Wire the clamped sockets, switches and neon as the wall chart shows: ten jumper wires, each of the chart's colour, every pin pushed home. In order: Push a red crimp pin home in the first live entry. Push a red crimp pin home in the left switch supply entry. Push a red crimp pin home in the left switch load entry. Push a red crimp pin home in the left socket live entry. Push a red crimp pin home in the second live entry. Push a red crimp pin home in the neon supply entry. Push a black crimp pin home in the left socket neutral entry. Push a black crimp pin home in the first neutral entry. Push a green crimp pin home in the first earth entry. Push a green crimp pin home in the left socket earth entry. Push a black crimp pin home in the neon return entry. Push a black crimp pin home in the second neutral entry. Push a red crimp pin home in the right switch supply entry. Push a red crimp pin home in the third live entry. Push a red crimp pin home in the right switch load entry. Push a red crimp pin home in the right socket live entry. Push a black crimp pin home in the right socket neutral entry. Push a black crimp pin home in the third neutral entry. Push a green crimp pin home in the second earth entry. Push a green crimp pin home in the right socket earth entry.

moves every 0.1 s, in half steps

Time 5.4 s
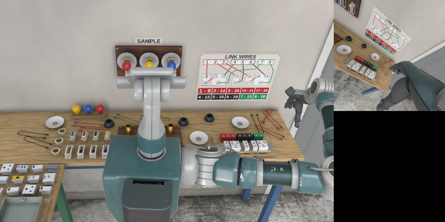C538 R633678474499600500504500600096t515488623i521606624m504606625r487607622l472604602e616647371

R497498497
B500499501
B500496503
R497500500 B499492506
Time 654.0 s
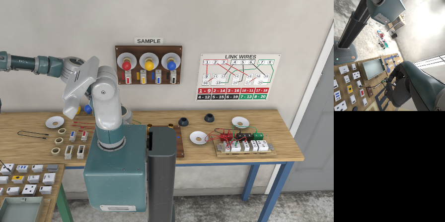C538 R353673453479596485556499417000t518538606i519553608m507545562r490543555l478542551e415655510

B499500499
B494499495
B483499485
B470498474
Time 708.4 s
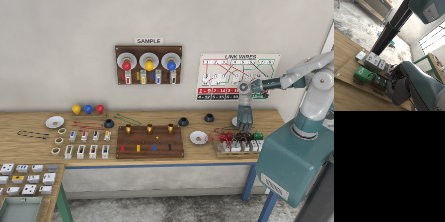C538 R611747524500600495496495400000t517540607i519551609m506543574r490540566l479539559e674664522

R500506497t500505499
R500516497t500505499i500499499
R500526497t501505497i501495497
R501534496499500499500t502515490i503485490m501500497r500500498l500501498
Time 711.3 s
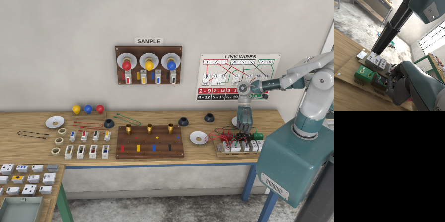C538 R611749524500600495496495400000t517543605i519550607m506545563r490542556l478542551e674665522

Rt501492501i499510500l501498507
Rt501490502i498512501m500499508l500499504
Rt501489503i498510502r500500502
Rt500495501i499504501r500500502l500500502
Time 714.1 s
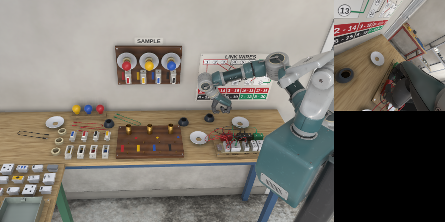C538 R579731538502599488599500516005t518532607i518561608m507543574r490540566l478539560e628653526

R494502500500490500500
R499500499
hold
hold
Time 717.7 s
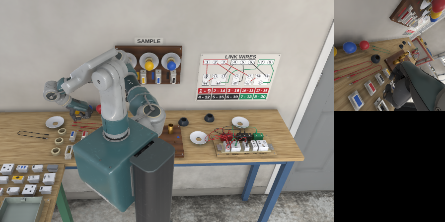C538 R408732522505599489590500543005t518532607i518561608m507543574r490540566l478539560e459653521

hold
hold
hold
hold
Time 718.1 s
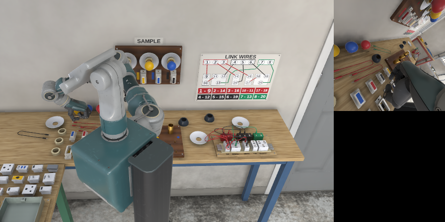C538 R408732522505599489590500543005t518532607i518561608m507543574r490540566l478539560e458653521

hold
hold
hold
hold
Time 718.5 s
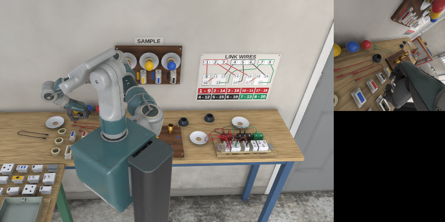C538 R406732522505599489590500543005t518532607i518561608m507543574r490540566l478539560e457653521

hold
hold
R499474499500498500500t500498500i500501500
R497450503499494499500
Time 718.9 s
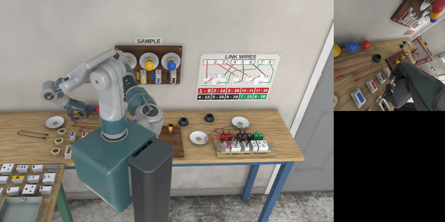C538 R406730522505599489590500543005t518532607i518562608m507543574r490540566l478539560e457652521

R489438517497482497500t500499500
R479444533494468492500e484464485
R468462550493454487500e467466476
R462486558494444486500e463484478
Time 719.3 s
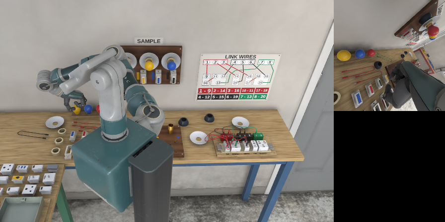C538 R402719529513598487579498562007t518531607i518562608m507543574r490540566l478539560e455645518

R461524560494442486500
R464560557497446486500
R472596545499456490500e463566492
R480616531500468492500e465580490
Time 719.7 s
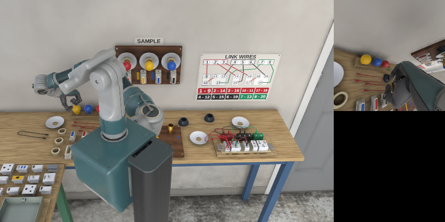C538 R395730541527596490550495586007t518531607i518562608m507543574r490540566l478539560e447652515

R487614521500478494500
R490598513501486499500
R496574504503492500500
R500548500503496500500
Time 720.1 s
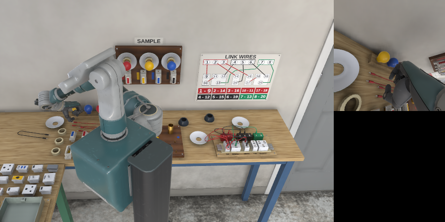C538 R393749545531595493540494591007t518531607i518562608m507543574r490540566l478539560e442665513

R500522497
R500508497500498500500
hold
hold
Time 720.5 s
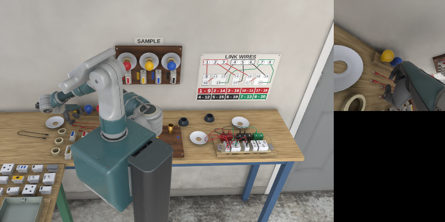C538 R393754545531595494538493592007t518531607i518562608m507543574r490540566l478539560e441667512

hold
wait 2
R501478496
R501458496500498500500
R503448500503490500500
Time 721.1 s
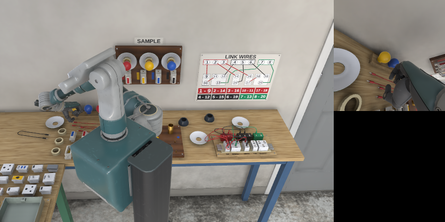C538 R393748545531595495537493593007t518531607i518562608m507543574r490540566l478539560e442664513

R504458501504480499500e524476515
R504496504504476499500e520504514
R503536503504478499500
R501548501
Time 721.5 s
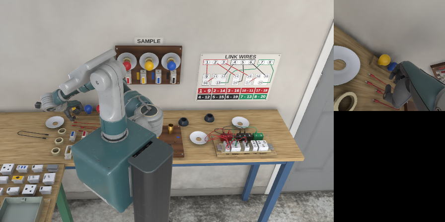C538 R394750547532595503522490597007t518531607i518562608m507543574r490540566l478539560e446663516

R500538497500494500500
R500518497500498500500
hold
hold
hold
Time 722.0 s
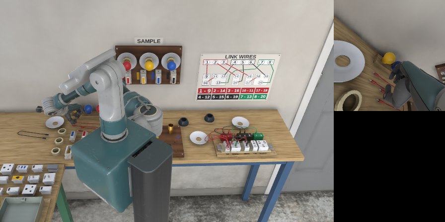C538 R394754547532595503521490597007t518531607i518562608m507543574r490540566l478539560e445666515

hold
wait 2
R497504494503498511500t500502499i500498499l501500500
R496510493506498523500t500505498i501495498m500500498r500500499l501500499
R493518493507498532500t500502499i500498499m500501500r500499500l501500500e540516522
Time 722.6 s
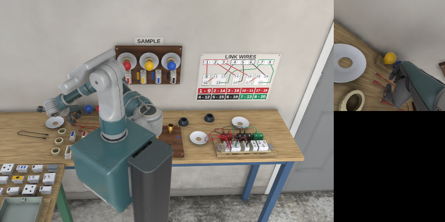C538 R393755547522597506521489597002t518534605i518559607m507543573r490540565l479539559e447665517

R490522493509496540500t500500501i500501501e550528527
R490530493509494542500r500500501
R489532492509494542500
R490532493507496532500
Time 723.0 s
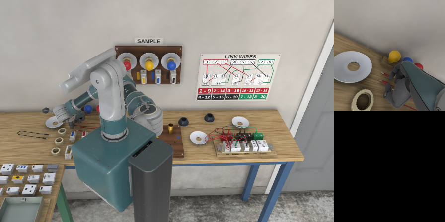C538 R389762546493599512521490597005t518533607i518561608m507544574r490540566l479539560e457670521

R494526494504498521500
R497518497503500511500
R500510497
R500506497
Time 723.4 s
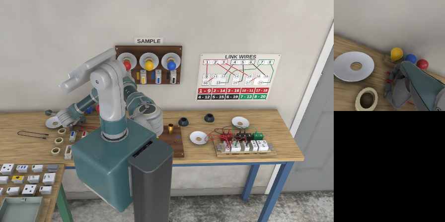C538 R388765546485598514521490597004t518534606i518561608m507544574r490540566l479539560e459673522

hold
Rt500498501
Ri500500499
Rt500502501i500497499
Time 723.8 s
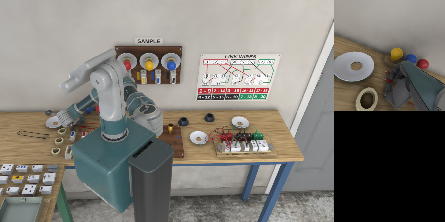C538 R388765546485598514521490597004t517534605i518561608m507544574r490540566l479539560e458673522

R501502499t500504501i500495500
R501498501
R503498503i500495500
Ri501495500
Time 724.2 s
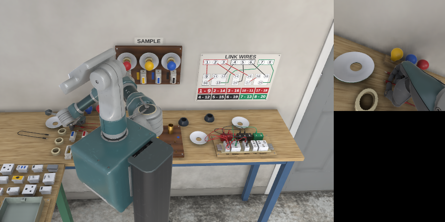C538 R388765546485598513521490597000t518538606i519556608m507544574r490540566l479539560e459673522

R503498500t500501501i501495500
Rt500502498i501496497r500500499
Rt502513491i503487490m500499497r500500497l500500498
Rt504522483i505480482m500500497l500500497
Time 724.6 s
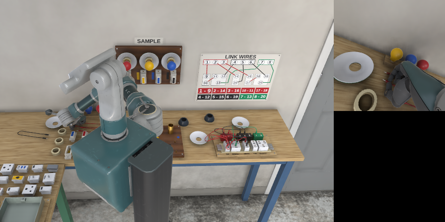C538 R388765547486598513521490597000t518538605i519553607m507544573r490540565l479539559e459673522

R500494497t503523483i505479482m500500497r500500497
R499488496t503520487i505481486m500500497r500500497l501501497
R500480497t502516490i504484490m500500497r500500497
R501474496t501513493i503487493m500500497r500500497l501501498
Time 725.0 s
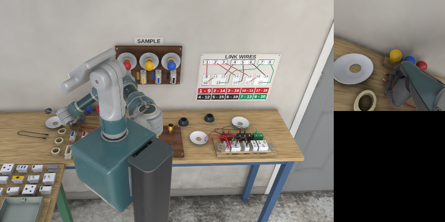C538 R388762547485598514521490597000t518538606i519553608m507544569r490540561l479540555e459672522

R501470496m500500497r500500497l500500498
R500472497m500500497l500500498
R500482497i503487491m500500497r500501497l500500498
hold
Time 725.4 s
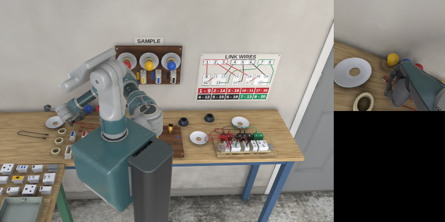C538 R388758547486598514521490597000t518538606i519552608m507544565r490540558l479540553e461669523

Rm500501497l500501498
hold
Rr499501499
hold
hold
Rr500502499l500501500
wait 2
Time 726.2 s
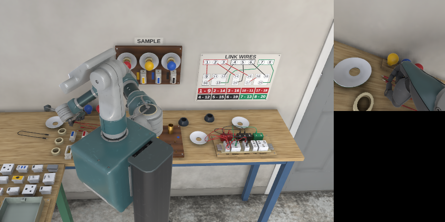C538 R388758547486598514521490597000t518538606i519552608m507545563r490543556l478542551e461669523

hold
hold
hold
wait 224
R508476497500502500500
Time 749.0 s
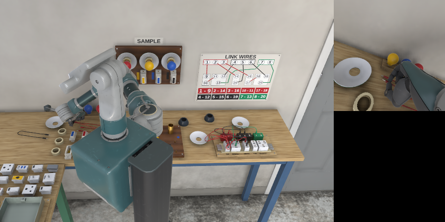C538 R388758547486598514521490597000t518538606i519553608m507545563r490543556l478542551e461669523

R518450498497508500500
R533424498496514496500
R541410498494520492500
R549396498491526486500t502515491i503486490
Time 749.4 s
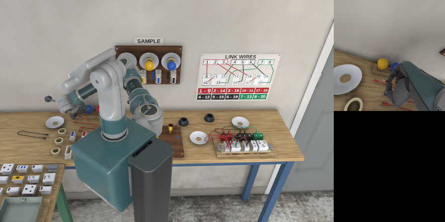C538 R394744547489599512530491595000t518538606i519553608m507545563r490543556l478542551e467661525

R555386498489530483500t503518489i504483488
R551378500487534485500t503520486i505481485e521440498
R545376500487536485500t503523484i505479483
R530372498489534489500t504525481i506477480
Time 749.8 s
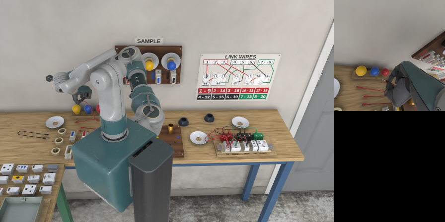C538 R405720547502600505550495586000t518538606i519552608m507545563r490543556l478542551e472649525

R518370496491536494500t505527479i507475478e496438484
R510374479496548501500e483418472
R508384460500560506500e473412462
R507408442504570507500t504527478e470424459
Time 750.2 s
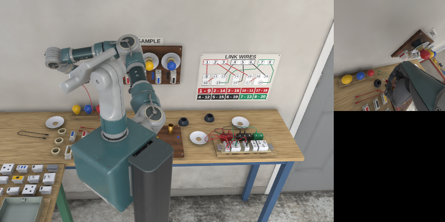C538 R408694544502600500576498565000t518539607i519553608m507545563r490543556l478542551e470633520

R508434429507578507500e470440462
R511454421510580504500e473452465
R512466419511580503500e476456465
R511474424507582501500e479462468
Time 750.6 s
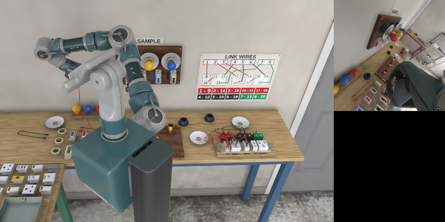C538 R410683531500600506598499521000t517539607i519553608m507545563r490543556l478542551e465621512

R508478429504582501500e483474477
R502482441500582500500e490490490
R501484450496582501500e501504504
R498486462490582504500e516508513
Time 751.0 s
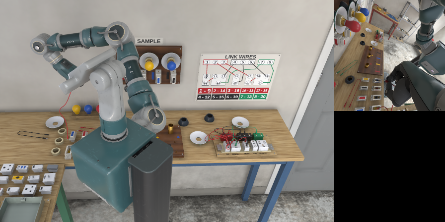C538 R411678516504600508590500457000t517539607i519553609m507545563r490543556l478542551e464617509

R496488470487580510500e531512520
R493488479487580513500e547524532
R491488486486580517500e564534541
R491490494487578521500e578536540
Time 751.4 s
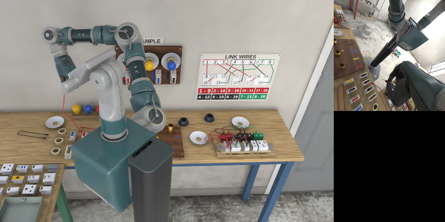C538 R410675512497600499552500414000t517539607i519553609m507545563r490543556l478542551e474620515

R491490497490576524500e587540538
R490490499493568524500e585536528
R490494501495556523500
R492496503499540518500
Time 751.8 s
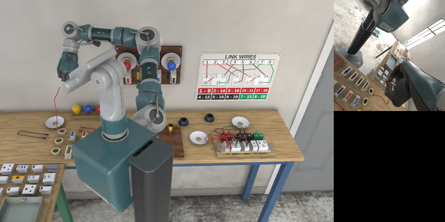C538 R407673512480598499505500400000t517539607i519553609m507545563r490543556l478542551e491626520

R494498500500528511500t505526479
R496498499500514506500t504524482i506477481
R500500497500504503500t503520486i505480485m500501499r500501499l500500499
Rt503516490i504484489m500501498l500501499
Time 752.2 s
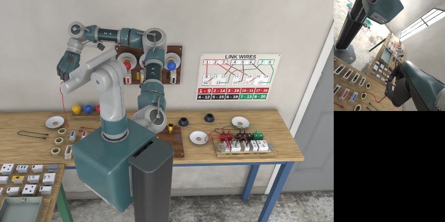C538 R406673513475597502493500400000t517539607i519553609m507545562r490543555l478542551e496627521

Rt502514491i503485490m500500499l500500499
hold
hold
R500498497
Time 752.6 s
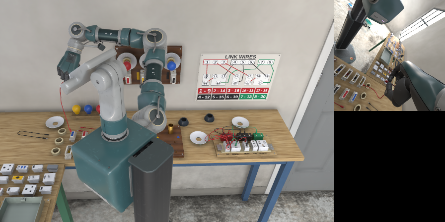C538 R406673513474597502493500400000t517538607i519553609m507545561r490544555l478542550e496628521

Rm500500501r500499501l501500501 B499499500
B495495498
B487488496
B477479493
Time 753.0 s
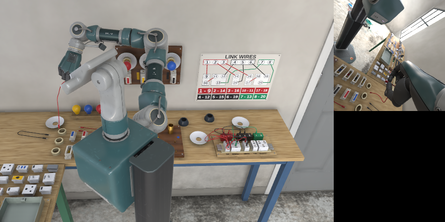C538 R408673514475597502492500400000t517538607i519553609m507545562r490543556l478542551e500628521

B468471490
B460464487
B455459486
B452457486
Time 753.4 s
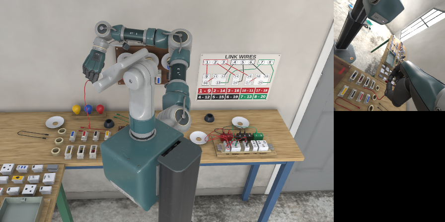C538 R435673517474597503489500401000t517538607i519553609m507545562r490543556l478542551e526628521

B451456485
B452456485
B454458486
B458462487
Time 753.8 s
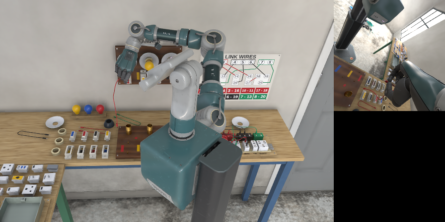C538 R468673521474597504485500401000t517538607i519553609m507545562r490543556l478542551e557628521

B463467488
B470473491
B479481494
B488489496
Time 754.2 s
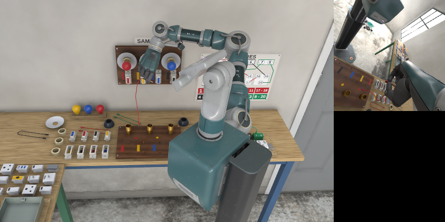C538 R489673522474597505482500402000t517538607i519553609m507545562r490543556l478542551e578627520

B495495498
B495494498
B490487496
B481477493
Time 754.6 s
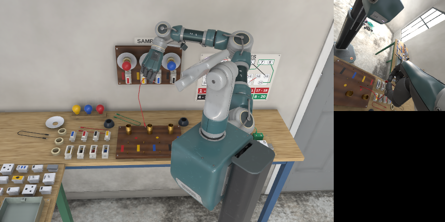C538 R491673522475597505481500402000t517538607i519553609m507545562r490543556l478542551e584628520

B473468490
B467462487
B463457486
B461454486
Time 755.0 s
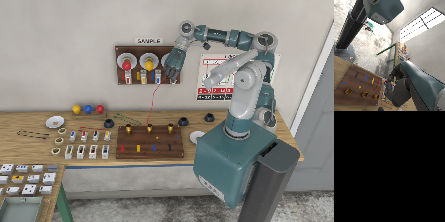C538 R515673526475597506478500402000t517538607i519553609m507545562r490543556l478542551e609628520

B460453486
B460453485
B461454485
B463457486
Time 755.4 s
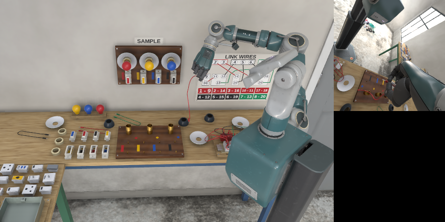C538 R549673529475597507474500404000t517538607i519553609m507545562r490543556l478542551e639628519

B467462487
B472467489
B478473492
B484481494
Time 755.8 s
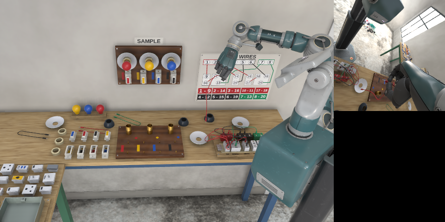C538 R571673530475597508471500404000t517538607i519553609m507545562r490543556l478542551e661627518

B491490497
hold
hold
hold
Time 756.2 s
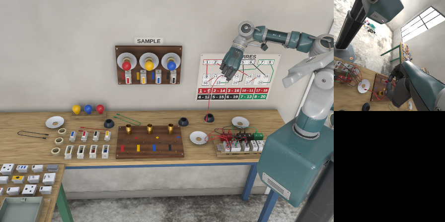C538 R577673530475597508470500405000t517538607i519553609m507545562r490543556l478542551e665627517

hold
hold
R504498496
hold
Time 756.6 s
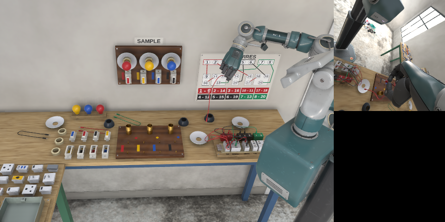C538 R577673531475597508470500405000t517538607i519553609m507545562r490543556l478542551e666628517

hold
hold
hold
hold
hold
